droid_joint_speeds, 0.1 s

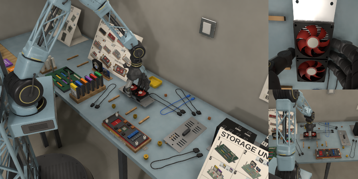R joints -25 32 -16 116 15 34 -28, 634 118 46, 1 0 -100, 89 45 0, 75, tips 0 -52 176, 30 46 178, 0 46 178, -30 46 178. Torso joints 436. Base. Camera 275 -1038 983, 23 76 -61, 96 -28 0

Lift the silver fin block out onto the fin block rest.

[-0.02, -0.10, -0.04, -0.02, -0.06, 0.12, 0.03, 0.43, 0.000, -0.044, 0.001, 0.000, 0.061, 0.000, 0.000, 0.061, 0.000, 0.000, 0.051, 0.000, 0.000, 0.000, 0.000, 0.00]
